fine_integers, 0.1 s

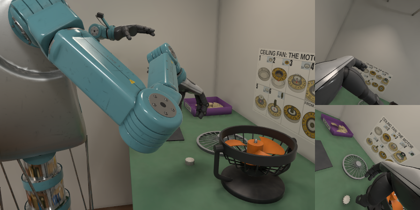R 442 -242 171, 0 0 -100, 99 -16 0, 57, tips 15 11 125, 24 83 125, 7 83 126. L 460 97 431, 10 -96 -26, -98 -5 -19, 96, tips 15 12 123, 21 -106 124, 4 -106 125. Base. Camera -36 -783 431, 52 80 -30, 83 -55 -2
44182,-24234,17064,23911,20343,37,5723,1482,1063,12451,2436,8278,12524,676,8294,12572,46042,9710,43068,13751,-15176,12604,9600,1514,1193,12311,2122,-10563,12425,406,-10616,12530,0,0,0

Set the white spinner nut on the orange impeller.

44103,-24022,13464,23829,20459,56,5759,1494,1039,12451,2434,8297,12525,673,8306,12572,46024,9689,43080,13745,-15180,12606,9600,1513,1192,12311,2122,-10561,12426,406,-10614,12531,0,-1,0
